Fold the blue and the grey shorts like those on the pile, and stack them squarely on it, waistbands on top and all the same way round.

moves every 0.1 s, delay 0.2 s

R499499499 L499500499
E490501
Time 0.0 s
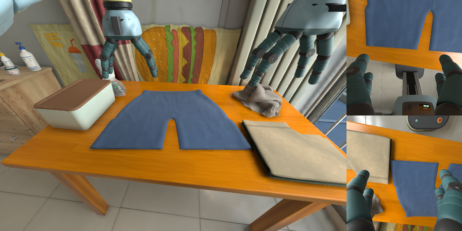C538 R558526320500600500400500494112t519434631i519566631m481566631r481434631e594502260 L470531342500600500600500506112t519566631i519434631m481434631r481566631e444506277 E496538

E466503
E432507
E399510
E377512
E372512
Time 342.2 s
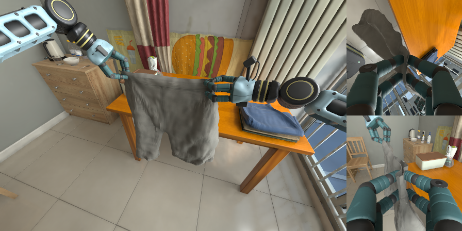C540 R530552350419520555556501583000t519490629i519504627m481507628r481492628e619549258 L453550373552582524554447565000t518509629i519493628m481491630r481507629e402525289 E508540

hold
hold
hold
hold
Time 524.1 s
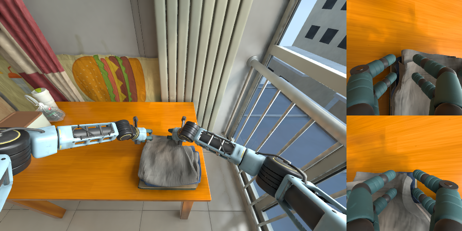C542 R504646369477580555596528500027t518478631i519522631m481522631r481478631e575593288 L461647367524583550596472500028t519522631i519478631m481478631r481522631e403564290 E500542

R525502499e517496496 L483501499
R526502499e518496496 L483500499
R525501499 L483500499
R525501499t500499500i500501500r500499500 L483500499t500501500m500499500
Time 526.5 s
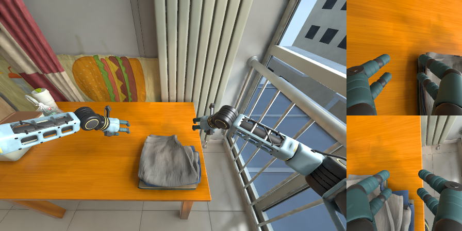C542 R537624367480581555597524500047t518468631i519531631m481531631r481468631e601582281 L433626364521584550597476500047t519532631i519469631m481469631r481532631e385554274 E500542

R511485497 L491486496
L495491497m500499500
hold
hold
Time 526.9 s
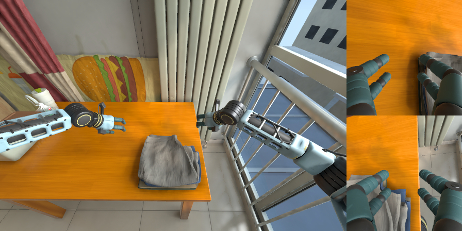C542 R541618366480581555597524500049t518467631i519533631m481532631r481468631e604580280 L429621363521584550597475500050t519533631i519467631m481468631r481533631e382553270 E500542

R500499499
hold
R500498498t500496500i500504500m500505500r500495500 L500498498t500504500i500496500m500496500r500505500
R501493493 L499493494
R502487488t500495500i500506500m500506500r500494500 L498487489t500505500i500495500m500495500r500505500
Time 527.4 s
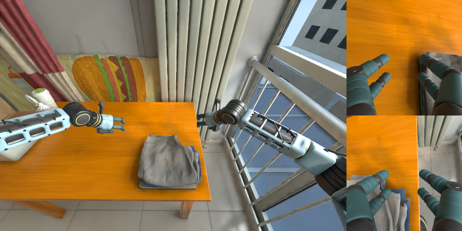C542 R541618366480581555597524500050t518467631i519533631m481533631r481467631e604579280 L429620362521584550597476500050t519533631i519467631m481467631r481533631e382553270 E500542

R502483483t500494500i500506500m500506500r500494500 L497483484t500506500i500494500m500494500r500506500
R502480481t500495500i500506500m500505500r500495500 L497481481t500505500i500494500m500494500r500505500
R502480480t500493500i500507500m500507500r500493500 L497479481t500507500i500492500m500492500r500507500
R502480481e510490494 L497479482499500500500r500506500
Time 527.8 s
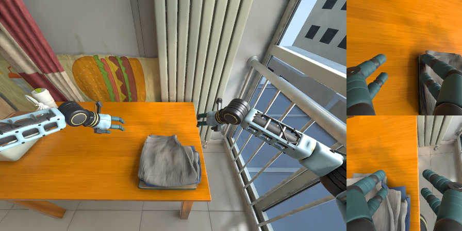C542 R541614363480581555597524500063t518460631i519539631m481539631r481461631e606578279 L428617359521584550597476500062t519540631i519461631m481461631r481539631e381552267 E500542

R502480481t500493500i500508500m500508500r500492500 L496479482t500507500i500492500m500492500r500508500
R502479481i500506500 L496479482t500506500
R503480480t500492500i500509500m500508500r500492500 L496480481t500508500i500492500m500492500r500508500
R502479480t500495500i500505500 L496480481i500494500r500506500
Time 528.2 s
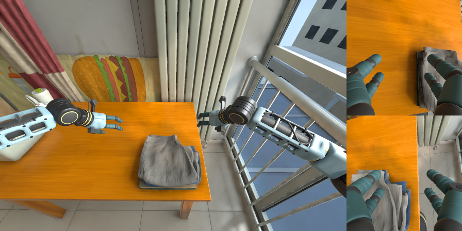C542 R542608357480581555597524500077t518453631i519546631m481547631r481453631e609576277 L427611354521584550597476500078t519547631i519453631m481453631r481547631e378552261 E500542

R503479480t500492500i500508500m500509500r500491500 L497479482t500507500i500492500m500492500r500509500
R502480481m500506500r500494500 L497480482t500506500i500493500m500493500
R502480481t500492500i500509500m500509500r500491500 L497479482t500508500i500491500m500491500r500508500
R502480481m500506500r500494500 L496479482r500506500
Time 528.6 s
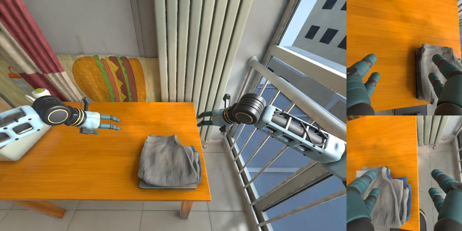C542 R542602351480581555597524500093t518445631i519554631m481555631r481445631e612573274 L426604349521584550597475500094t519556632i519445631m481445632r481555632e376552256 E500542

R502480480t500492500i500508500m500508500r500492500 L496480481t500507500i500492500m500492500r500508500
R502480481i500506500 L497481482i500495500
R502485486 L498486487
L499492492
